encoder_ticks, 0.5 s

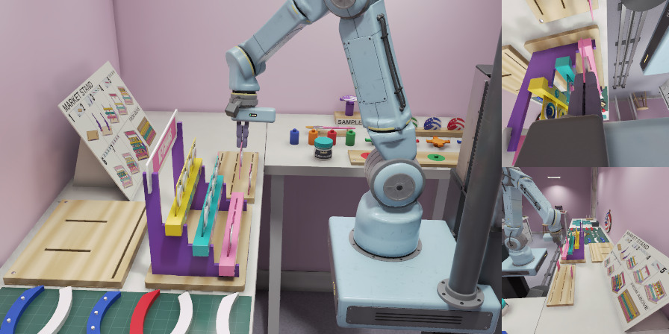R joints -1 12 -32 121 6 67 26, 405 -119 995, 3 26 -97, -100 0 -3, 1. Torso joints 466. Base. Camera 308 1057 1498, 6 -90 -44, -100 -6 0
2036,2189,1689,3430,2119,2807,2343,1,466,0,0,2048

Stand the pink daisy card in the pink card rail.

1883,2146,1761,3513,2175,2682,2569,0,466,0,0,2048
